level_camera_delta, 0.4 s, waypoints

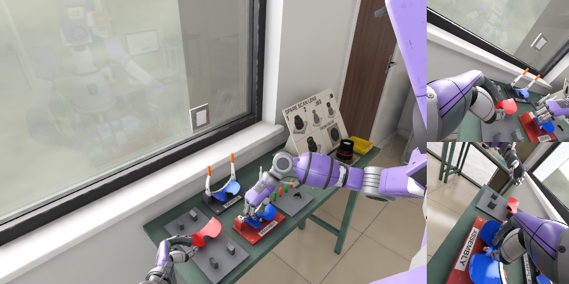R 113 722 680, -5 100 6, -88 -1 -47, 11, tips 15 33 124, 23 58 124, 7 60 125, -10 41 66. L -103 643 497, 70 42 57, 63 0 -78, 16, tips 15 -31 124, 23 -62 125, 6 -62 125, -10 -40 66. Base. Camera 759, -3 51 86, 100 6 0

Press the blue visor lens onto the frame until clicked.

R504516502500500498508t500496500i501511502m499504500r500500500 L500501501500500500501t500500500m500500500r500500500 B501500500
